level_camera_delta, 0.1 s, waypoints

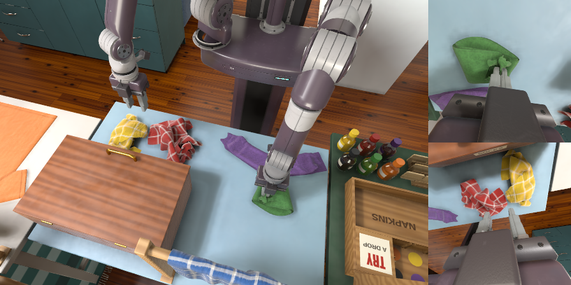R -237 633 555, 0 100 0, -96 0 28, 39. L 185 817 339, 0 100 -1, -97 0 23, 4. Base. Camera 1657, 1 84 55, 100 -1 0

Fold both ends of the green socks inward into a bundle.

R500500500500500500501 L500500500500499499496 B501500499
